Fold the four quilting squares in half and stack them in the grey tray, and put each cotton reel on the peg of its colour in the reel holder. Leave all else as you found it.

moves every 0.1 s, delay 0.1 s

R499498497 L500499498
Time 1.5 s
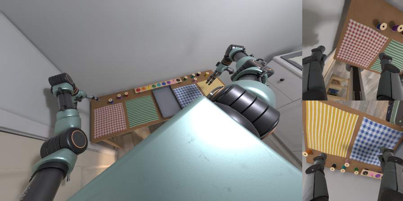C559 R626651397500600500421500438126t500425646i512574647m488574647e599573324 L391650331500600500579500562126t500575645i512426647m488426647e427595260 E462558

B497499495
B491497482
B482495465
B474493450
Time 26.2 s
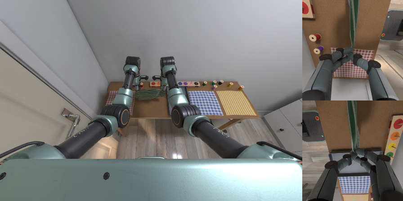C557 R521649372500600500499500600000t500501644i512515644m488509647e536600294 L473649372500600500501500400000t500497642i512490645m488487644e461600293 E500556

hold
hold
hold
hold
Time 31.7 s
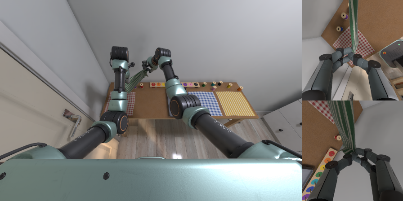C557 R488626405456576547446435554000t500502644i512515644m488509647e533590300 L454626372486597521568525431000t500497641i512490646m488488644e459606288 E500556

R491493502504496503500 L496494498501496501500
R494495501503497502500 L497495498501497501500
R497497499
hold
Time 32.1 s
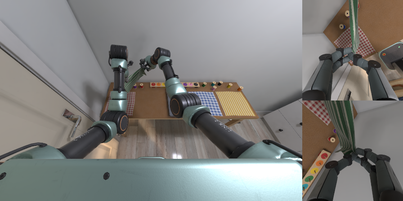C557 R484624407450572549446430547000t500502644i512515644m488509647e533589301 L452624371483596521572527436000t500497641i512490646m488488644e459606289 E500556

hold
hold
hold
hold
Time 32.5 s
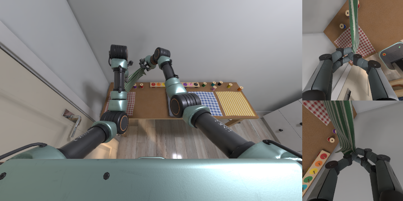C557 R484624407450571549447430547000t500502644i512515644m488509647e533589301 L452624371483596521572527436000t500497641i512490646m488488644e459606289 E500556

B500497501
B499492505
L501498499 B499486509
B498479512
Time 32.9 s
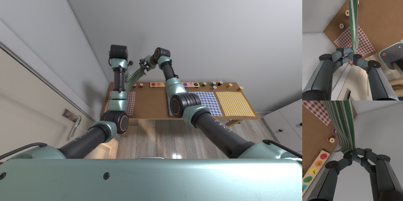C557 R484624407450571549446430547000t500502644i512515644m488509647e534589301 L452624371483596521572527436000t500497641i512490646m488488644e460606288 E500556

B498473515
B498468518
B498462522
B497457525
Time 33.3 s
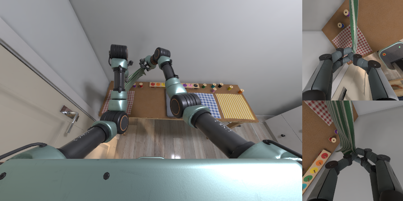C557 R484624407450571549446430547000t500502644i512514644m488509647e534589301 L452624371483596521572527436000t500497641i512490646m488488644e460606289 E500556

B497452528
B497447531
B496444533
B496439536
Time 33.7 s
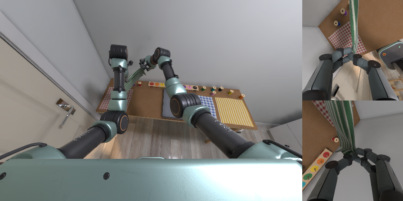C557 R484624407450571549446430547000t500502644i512514644m488509647e534589301 L452624371483596521572527436000t500497641i512490646m488488644e460606289 E500556

Li500517492 B497436538
B497433539
Rm500476489 B496431540
B496430541
